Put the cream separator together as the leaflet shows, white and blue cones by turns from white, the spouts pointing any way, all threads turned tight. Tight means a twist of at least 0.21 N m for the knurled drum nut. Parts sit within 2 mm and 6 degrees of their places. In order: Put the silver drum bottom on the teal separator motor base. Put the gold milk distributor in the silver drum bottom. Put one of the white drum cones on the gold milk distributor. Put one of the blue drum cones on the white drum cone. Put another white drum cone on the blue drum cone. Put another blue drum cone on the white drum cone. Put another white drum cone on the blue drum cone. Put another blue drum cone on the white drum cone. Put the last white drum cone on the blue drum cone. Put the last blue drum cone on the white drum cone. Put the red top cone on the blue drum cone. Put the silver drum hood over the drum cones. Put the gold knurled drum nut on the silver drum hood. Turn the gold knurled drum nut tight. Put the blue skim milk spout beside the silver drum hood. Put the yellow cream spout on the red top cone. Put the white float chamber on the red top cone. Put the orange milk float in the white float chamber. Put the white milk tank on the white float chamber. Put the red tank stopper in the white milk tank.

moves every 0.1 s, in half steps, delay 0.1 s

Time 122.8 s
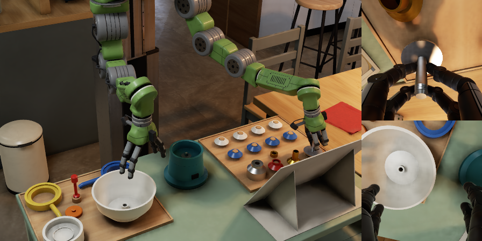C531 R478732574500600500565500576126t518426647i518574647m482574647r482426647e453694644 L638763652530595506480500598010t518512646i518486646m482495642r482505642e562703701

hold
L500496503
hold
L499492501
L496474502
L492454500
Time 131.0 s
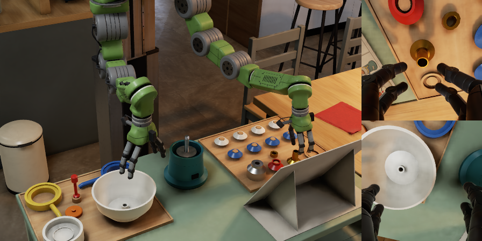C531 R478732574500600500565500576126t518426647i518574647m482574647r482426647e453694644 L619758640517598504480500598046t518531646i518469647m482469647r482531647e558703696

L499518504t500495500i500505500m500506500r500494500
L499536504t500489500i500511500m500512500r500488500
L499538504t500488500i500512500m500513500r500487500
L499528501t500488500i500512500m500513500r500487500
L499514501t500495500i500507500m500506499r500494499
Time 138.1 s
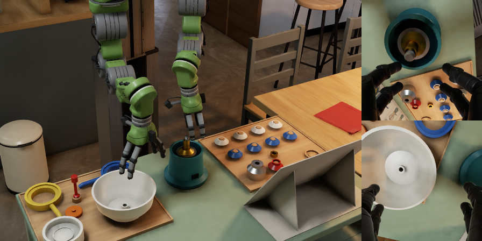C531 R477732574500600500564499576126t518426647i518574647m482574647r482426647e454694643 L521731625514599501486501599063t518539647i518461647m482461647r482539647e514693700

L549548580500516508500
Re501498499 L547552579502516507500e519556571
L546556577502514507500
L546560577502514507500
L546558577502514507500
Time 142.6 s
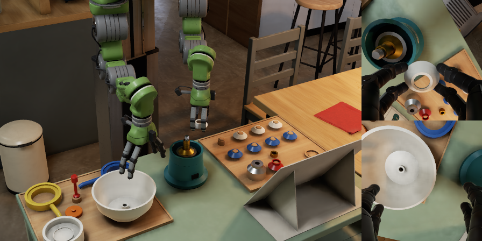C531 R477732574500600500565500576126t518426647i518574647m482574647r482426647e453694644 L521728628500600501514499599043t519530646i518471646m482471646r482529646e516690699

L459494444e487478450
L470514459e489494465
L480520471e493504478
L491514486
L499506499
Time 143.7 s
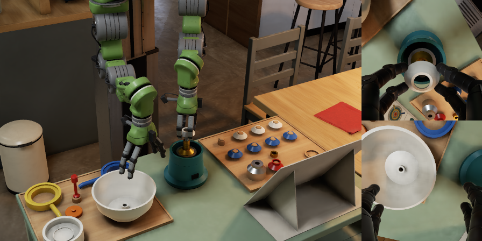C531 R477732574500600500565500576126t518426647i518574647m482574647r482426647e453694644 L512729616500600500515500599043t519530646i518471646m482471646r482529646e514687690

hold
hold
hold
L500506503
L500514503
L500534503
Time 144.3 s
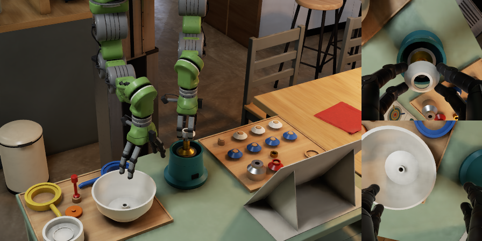C531 R477732574500600500565500576126t518426647i518574647m482574647r482426647e453694644 L512731616500600500514500599043t519530646i518471646m482471646r482529646e514689691

L500550503
L500560503
L500558503
L500544503
L500524503
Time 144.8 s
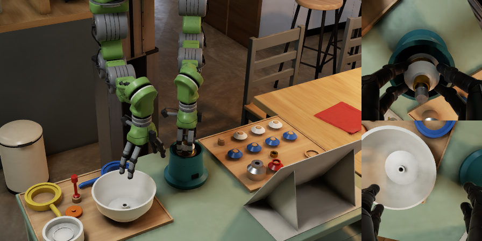C531 R477732574500600500565500576126t518426647i518574647m482574647r482426647e453694644 L512746616500600500514500599043t519530646i518471646m482471646r482529646e514698691

L500508503
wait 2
Lt500498499i500503499m500503499r500497499
Lt500501500i500501500m500501500r500500501
Li500499500m500499500r500501500
Lt500502500i500499500m500498500r500502500
Lt500502500i500498500m500498500r500502500
Lt500503500i500497500m500497500r500503500
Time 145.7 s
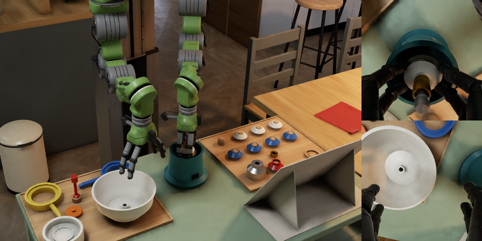C531 R477732574500600500565500576126t518426647i518574647m482574647r482426647e453694644 L512746616500600500515500599047t519532646i518469646m482469646r482531646e514699692

L500500503t500507500i500491500m500492500r500510500
L500496503i500490500r500511500
L500478503i500493500r500509500
L500454503i500498500r500502500
L503432506
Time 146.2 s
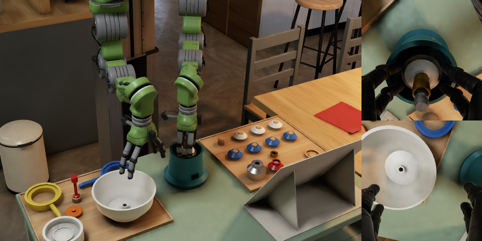C531 R477732574500600500565500576126t518426647i518574647m482574647r482426647e453694644 L512744616500600500515500599063t519539646i518460646m482462646r482541646e514696691

L510422509i500501500
L526432519r500499500
L544450529
Re501502499 L557480539e524482530
L563510544
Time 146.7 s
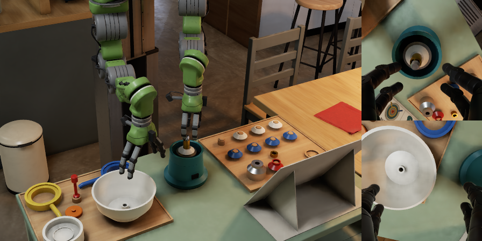C531 R477732574500600500565499576126t518426647i518574647m482574647r482426647e453694644 L519727620500600499515501599063t519539646i518460646m482461646r482540646e517688696

L567540548
L570560548
L570570548
L569572547
L567570548
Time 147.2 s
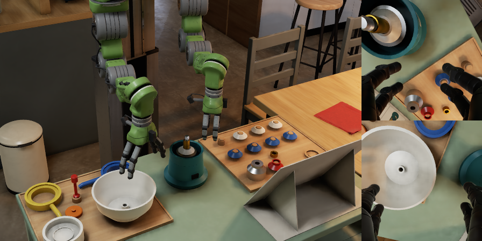C531 R477732574500600500564500576126t518426647i518574647m482574647r482426647e453694644 L538741632500600500515500599063t519539646i518460646m482461646r482540646e523699707

L569570549
L570570548
L567570545
L550564535
L531556523
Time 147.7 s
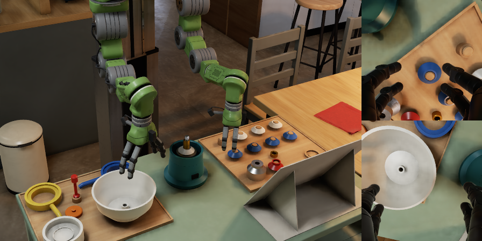C531 R477732574500600500565500576126t518426647i518574647m482574647r482426647e453694644 L556761644499600500515500599063t519539646i518460646m482461646r482540646e528710715

L515552514
L506548508
L502528504
hold
hold
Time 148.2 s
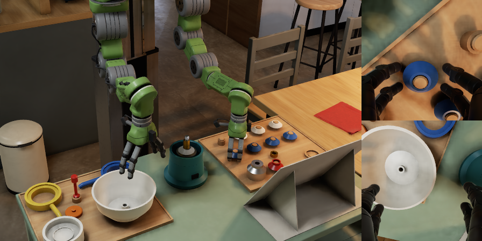C531 R477732574500600500565500576126t518426647i518574647m482574647r482426647e453694644 L559772646500600500515500599063t519539646i518460646m482461646r482540646e528714717

hold
hold
L500498500t500497500i500503500m500503500r500497500
Lt500492500i500508500m500508500r500492500
L500498500t500489500i500512500m500511500r500488500
L499498501t500497500i500506500m500505500r500494500
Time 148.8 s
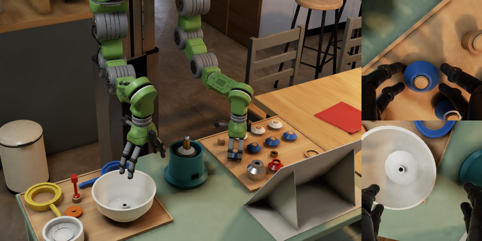C531 R478732574500600500565500576126t518426647i518574647m482574647r482426647e453694644 L559772646500600500515500599046t519531646i518469646m482469646r482531646e528714716

Lt500499500i500501500m500501500r500499500
Li500501500m500501500r500499500
Lt500495499i500506499m500506499r500494499
Lt500493499i500509499m500509499r500490499
hold
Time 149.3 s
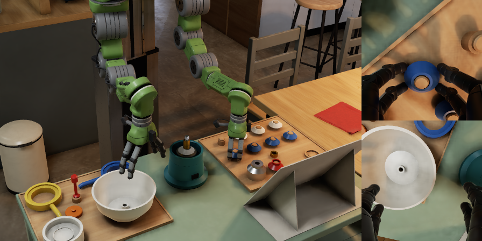C531 R477732574500600500565500576126t518426647i518574647m482574647r482426647e453694644 L559772646500600500515500599043t519529646i518470646m482471646r482529646e528714717

hold
L499478501i500508498r500493498
L497456500m500508498
L488446495
L478446488
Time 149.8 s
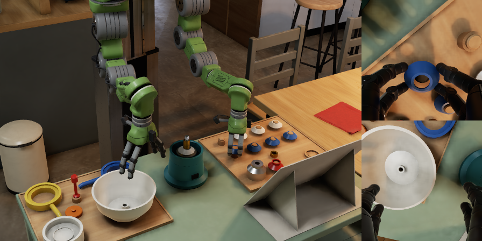C531 R478732574500600500565500576126t518426647i518574647m482574647r482426647e453694644 L558764645500600500515500599043t519529646i518471646m482471646r482529646e528711716

L461440478
L445434466
L435430459
L432432459
L433432460
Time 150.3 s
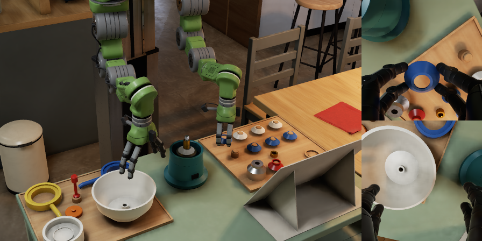C531 R477732574500600500565500576126t518426647i518574647m482574647r482426647e453694644 L543747636500600500515500599043t519530646i518471646m482471646r482529646e524703709

L436432460
L435430459
L433434460
L435442462
L438456462
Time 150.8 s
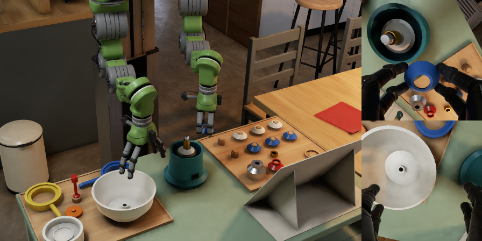C531 R477732574500600500565500576126t518426647i518574647m482574647r482426647e453694644 L525729624500600500514500599043t519530646i518471646m482471646r482529646e519691697

L442476466
L449494470
L461512478
L472518486
L486512495
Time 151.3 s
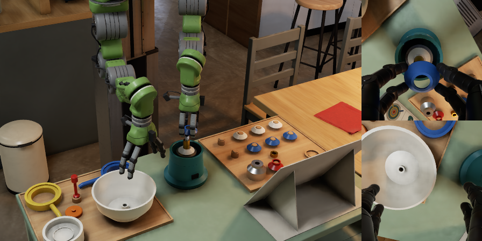C531 R477732574500600500565500576126t518426647i518574647m482574647r482426647e453694644 L513729616500600501514499599043t519530646i518471646m482471646r482529646e514690690

hold
hold
hold
L501506501
L500514500
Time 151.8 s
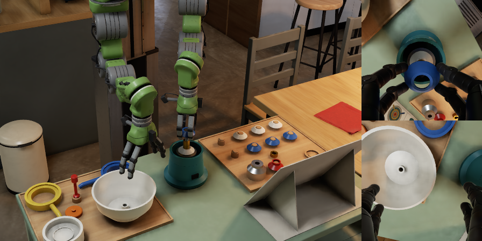C531 R477732574500600500565500576126t518426647i518574647m482574647r482426647e453694644 L512731616500600500515500599043t519530646i518471646m482471646r482529646e514691690

L500532500
L500550503
L500562506
L500558503
L500542503
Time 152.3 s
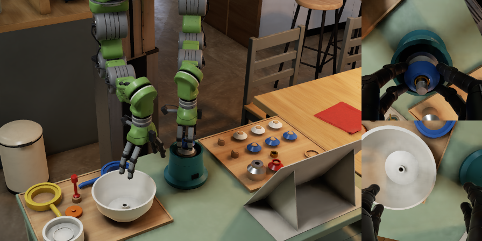C531 R477732574500600500565500576126t518426647i518574647m482574647r482426647e453694644 L512743616500600500515500599043t519530646i518471646m482471646r482529646e514700690

L500524503
hold
hold
hold
L500500503t500497499i500503499m500503499r500496499
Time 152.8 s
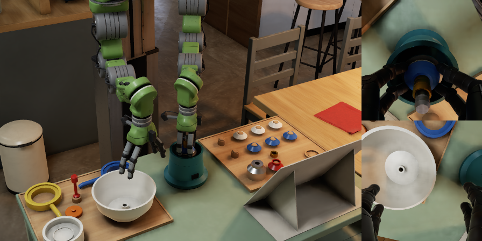C531 R477732574500600500565500576126t518426647i518574647m482574647r482426647e453694644 L512746616500600500515500599044t519530646i518470646m482470646r482530646e514702691

Lt500501500i500501500m500501500r500500501
Li500499500m500499500r500501500
Lt500502500i500499500m500499500r500502500
Lt500502500i500498500m500498500r500503500
Lt500503500i500497500m500497500r500503500
Lt500507500i500491500m500490500r500509500
L500496503i500489500m500489500r500511500
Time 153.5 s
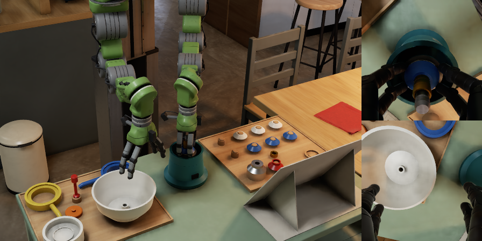C531 R477732574500600500565500576126t518426647i518574647m482574647r482426647e453694644 L512747616500600500515500599053t519535646i518466646m482466646r482533646e514702691

L500478503i500494500m500493500r500511500
L502454504m500498500r500503500
L503432506r500499500
L506422511m500501500
L518430525
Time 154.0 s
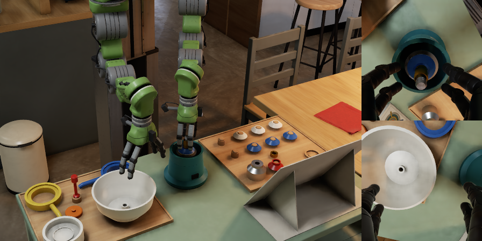C531 R477732574500600500565500576126t518426647i518574647m482574647r482426647e453694644 L513734616500600499515501599063t519539646i518460646m482460646r482541646e514695691

L533448541
L549476559
L561502570
L564526575
L564542575e518526566
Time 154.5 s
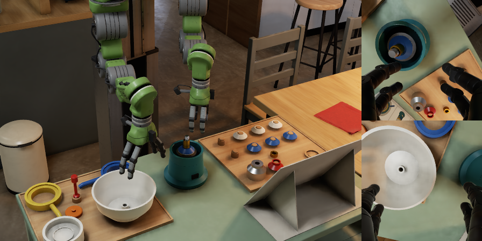C531 R478732574500600500564500576126t518426647i518574647m482574647r482426647e453694644 L526729631500600499515501599063t519539646i518460646m482460646r482540646e519694704

L564550575e516532566
L564552575
L564554575
L564552575
L563554577
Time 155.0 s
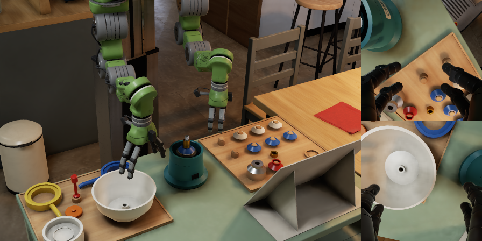C531 R477732574500600500564500576126t518426647i518574647m482574647r482426647e453694643 L543743651500600499515501599063t519539646i518460646m482460646r482540646e522704722

L561552575
L563552574
L563552574
L561552572
L555550567
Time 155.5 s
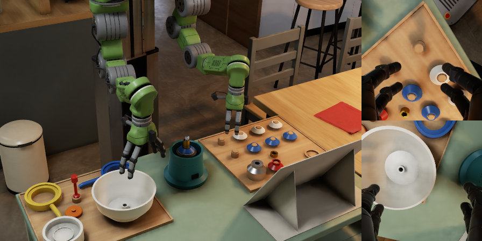C531 R478732574500600500565500576126t518426647i518574647m482574647r482426647e453694643 L562759672499600499515501599063t519539646i518460646m482460646r482540646e521712735

L540548551
L524548530
L512546514
L503544506
L500528503
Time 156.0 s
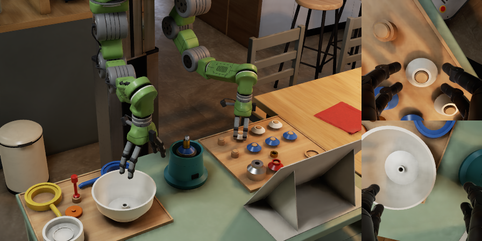C531 R478732574500600500565500576126t518426647i518574647m482574647r482426647e453694643 L567770678499600500515500599063t519539646i518460646m482460646r482540646e520718738

hold
hold
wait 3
L499498501
hold
hold
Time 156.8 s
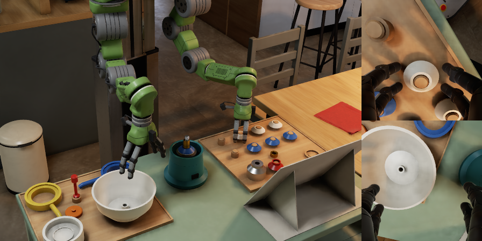C531 R478732574500600500565500576126t518426647i518574647m482574647r482426647e454694643 L567772678500600500515500599063t519539646i518460646m482460646r482540646e520719739

L499500501
hold
Lt499497500i500503500m500503500r500497500
Lt499492500i500509500m500508500r500491500
L499498501t500489500i500512500m500512500r500488500
Lt500498500i500504500m500504500r500496500
Lt500494499i500509499m500509499r500491499
Lt500494499i500508499m500508499r500492499
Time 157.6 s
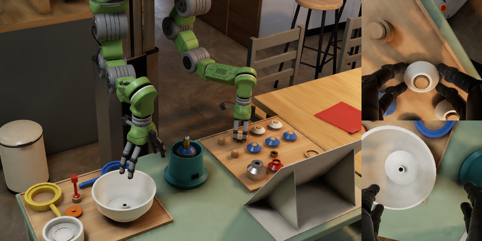C531 R478732574500600500565500576126t518426647i518574647m482574647r482426647e454694643 L566771678500600500515500599047t518531647i518469646m482469646r482531646e520719739

Lt500493499m500509499
Li500507499r500493499
Lm500508498
hold
hold
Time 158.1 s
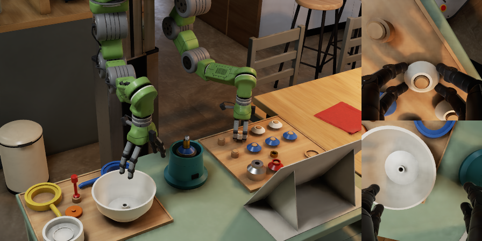C531 R478732574500600500565500576126t518426647i518574647m482574647r482426647e454694643 L566771678500600500515500599042t519529646i518471646m482471646r482529646e520719739

L497478500
L497458497
L491452492
L482456484
L469456466
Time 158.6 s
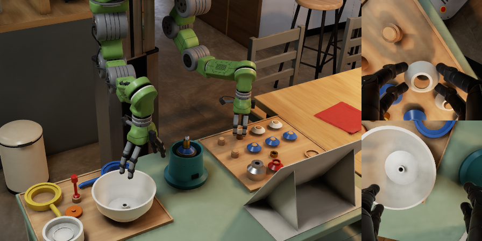C531 R478732574500600500565500576126t518426647i518574647m482574647r482426647e454694643 L564762676500600500515500599042t519529646i518471646m482471646r482529646e521715737

L454452447
L444450437
L441450435
L439452433
L439452433
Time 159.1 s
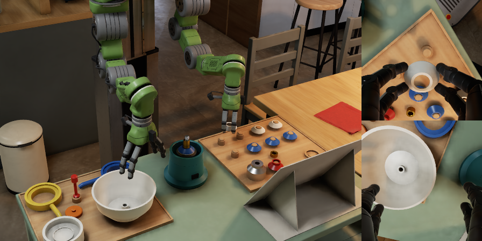C531 R478732574500600500565500576126t518426647i518574647m482574647r482426647e454694643 L550749659500600500514500599042t519529646i518471646m482471646r482529646e522709727

L439450433
L439450433
L440450432
L442450433
L441450435
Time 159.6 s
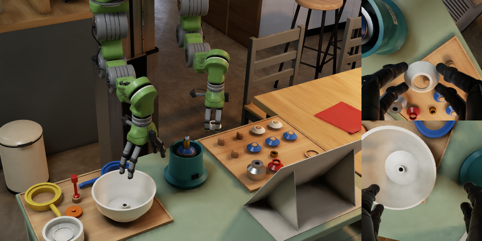C531 R477732574500600500565500576126t518426647i518574647m482574647r482426647e453694643 L533736640500600501515499599042t519529646i518471646m482471646r482529646e521700711

L441452435
Re501502499 L441456435e483452438
L442462436
L448480441
L455498451
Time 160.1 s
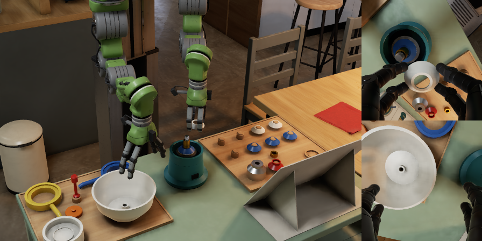C531 R477732574500600500564500576126t518426647i518574647m482574647r482426647e453695643 L517726622500600501514499599042t519529646i518471646m482471646r482529646e516689694

L467512465
L479518478
L491514489
L499504499
hold
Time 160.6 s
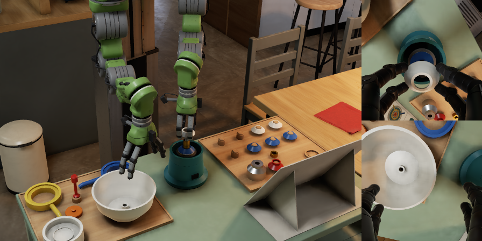C531 R477732574500600500564500576126t518426647i518574647m482574647r482426647e454694644 L512729615500600500514500599042t519529646i518471646m482471646r482529646e513691689

hold
hold
hold
L502504504
L502514504
L500532503
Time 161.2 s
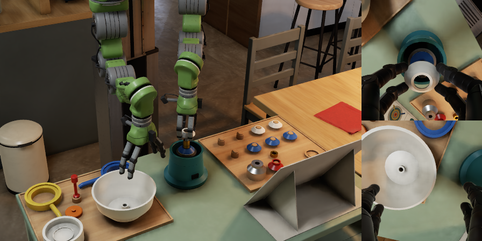C531 R477732574500600500565500576126t518426647i518574647m482574647r482426647e453694643 L512731616500600500515500599042t519529646i518471646m482471646r482529646e514692689

L500550503e503532503
L500560503e503538506
L500558503e500536506
L500540503
L500522503
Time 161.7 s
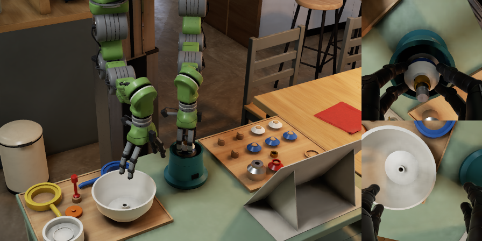C531 R477732574500600500565500576126t518426647i518574647m482574647r482426647e454695643 L512745615500600500515500599042t519529646i518471646m482471646r482529646e514701690

L502510504
hold
L500500503
hold
Lt500496499i500505499m500505499r500495499
Lt500499500i500502500m500502500r500498500
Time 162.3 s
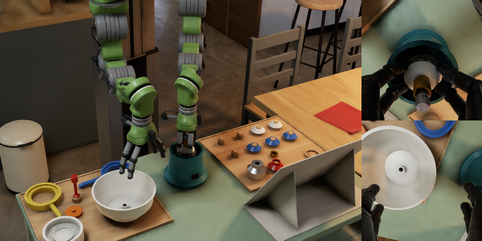C531 R477732574500600500565500576126t518426647i518574647m482574647r482426647e454695643 L512746615500600500515500599045t519531647i518469647m482469646r482531647e514702691

Lt500501500i500499500m500499500r500501500
Lt500501500i500499500m500499500r500501500
Lt500502500i500498500m500498500r500502500
Lt500502500i500498500m500498500r500502500
Lt500506500i500494500m500494500r500505500
Lt500507500i500492500m500492500r500507500
L500494503t500506500r500506500
L500476503r500504500
L500456503
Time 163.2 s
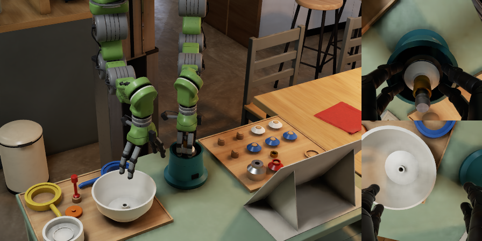C531 R477732574500600500565500576126t518426647i518574647m482574647r482426647e454695643 L512745616500600500515500599061t519539647i518462647m482461646r482538647e514701691

L503436506
L509428508
L525434517
L541450529
L557476539
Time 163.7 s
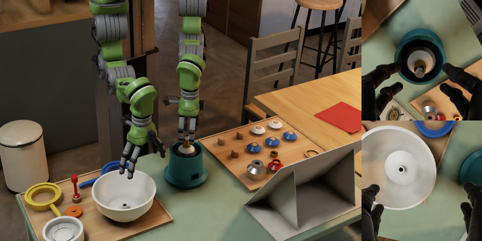C531 R477732574500600500565500576126t518426647i518574647m482574647r482426647e454695643 L516729618500600499515501599063t519539647i518461647m482461646r482539647e516691692

Re501502499 L566502544e527494536
L574526549
L577542552
L577550552
L577550552
